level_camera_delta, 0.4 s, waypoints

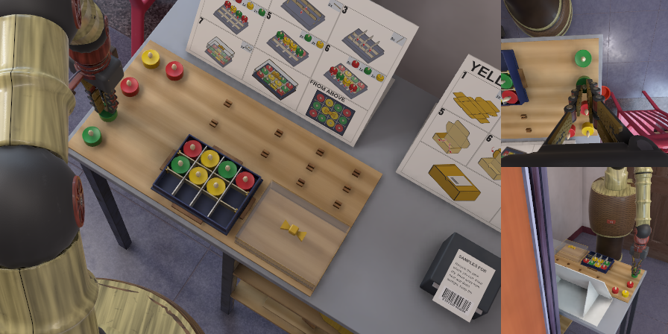R -228 1283 640, 0 100 1, -85 0 53, 9. Camera 1347, 4 93 37, 100 -5 0

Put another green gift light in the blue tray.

R563463456500500500497
